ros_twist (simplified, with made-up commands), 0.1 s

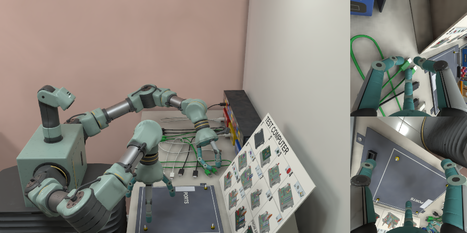R 388 -272 83, 0 0 -100, 0 100 0, 142, tips 0 -82 147, 71 41 147, -71 41 147. L 632 20 32, 28 -61 -74, 30 -67 67, 25, tips 0 21 147, 18 -10 147, -18 -11 147. Base. Camera 446 -1233 805, 2 91 -41, 100 -2 0

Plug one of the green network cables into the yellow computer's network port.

right_twist: {linear: {x: 0.000, y: 0.000, z: 0.000}, angular: {x: 0.00, y: 0.00, z: 0.00}}
right_gripper: {position: 0.142}
right_thumb: {thumb_x: 0.000, thumb_y: 0.000, thumb_z: 0.000}
right_index: {index_x: 0.000, index_y: 0.000, index_z: 0.000}
right_middle: {middle_x: 0.000, middle_y: 0.000, middle_z: 0.000}
left_twist: {linear: {x: 0.021, y: 0.014, z: -0.001}, angular: {x: -0.07, y: 0.02, z: -0.01}}
left_gripper: {position: 0.025}
left_thumb: {thumb_x: 0.000, thumb_y: 0.000, thumb_z: 0.000}
left_index: {index_x: 0.000, index_y: 0.000, index_z: 0.000}
left_middle: {middle_x: 0.000, middle_y: 0.000, middle_z: 0.000}
cmd_vel: {linear: {x: 0.000, y: 0.000}, angular: {z: 0.00}}
